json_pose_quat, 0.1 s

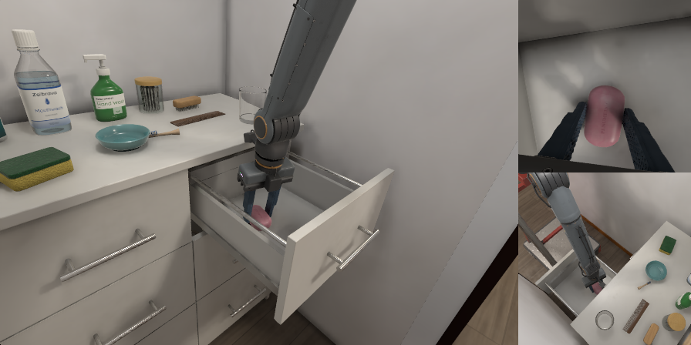R 653 -156 26, 16 -5 -99, -30 -95 0, 54. Camera 248 284 492, 60 -63 -49, -70 -71 7
{"arm": {"position": [0.653, -0.156, 0.026], "rotation": [0.013, 0.985, -0.151, 0.081], "gripper": 0.054}}

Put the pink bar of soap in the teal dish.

{"arm": {"position": [0.653, -0.156, 0.027], "gripper": 0.044}}
